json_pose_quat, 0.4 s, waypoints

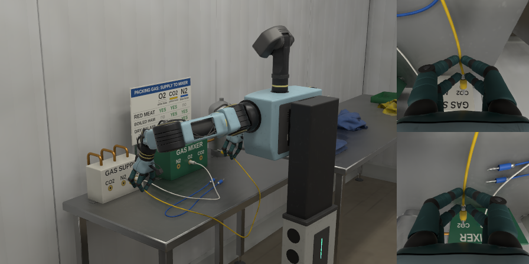R 455 -181 109, 29 2 -96, -11 99 -1, 2, tips 18 -7 129, 19 11 129, -19 12 131, -19 -11 131. L 434 381 110, 29 3 -96, -11 99 0, 1, tips 18 4 131, 19 -14 130, -19 -10 129, -19 11 129. Base. Camera -1054 1527 829, 69 -68 -26, -70 -71 -1
{"right": {"position": [0.455, -0.181, 0.109], "rotation": [0.145, -0.053, 0.988, 0.005], "gripper": 0.002, "thumb": [0.018, -0.007, 0.129], "index": [0.019, 0.011, 0.129], "middle": [-0.019, 0.012, 0.131], "ring": [-0.019, -0.011, 0.131]}, "left": {"position": [0.434, 0.381, 0.110], "rotation": [0.149, -0.052, 0.987, 0.007], "gripper": 0.001, "thumb": [0.018, 0.004, 0.131], "index": [0.019, -0.014, 0.130], "middle": [-0.019, -0.010, 0.129], "ring": [-0.019, 0.011, 0.129]}, "base": [0.000, 0.000, 0.000]}

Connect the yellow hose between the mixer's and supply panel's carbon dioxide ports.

{"right": {"position": [0.513, -0.176, 0.076], "rotation": [0.042, -0.061, 0.997, 0.001], "gripper": 0.000, "thumb": [0.018, 0.006, 0.123], "index": [0.019, -0.008, 0.120], "middle": [-0.019, -0.011, 0.119], "ring": [-0.019, 0.011, 0.119]}, "left": {"position": [0.490, 0.387, 0.077], "rotation": [0.046, -0.033, 0.998, 0.002], "gripper": 0.000, "thumb": [0.018, -0.021, 0.115], "index": [0.019, 0.023, 0.107], "middle": [-0.019, 0.021, 0.108], "ring": [-0.019, -0.020, 0.109]}}
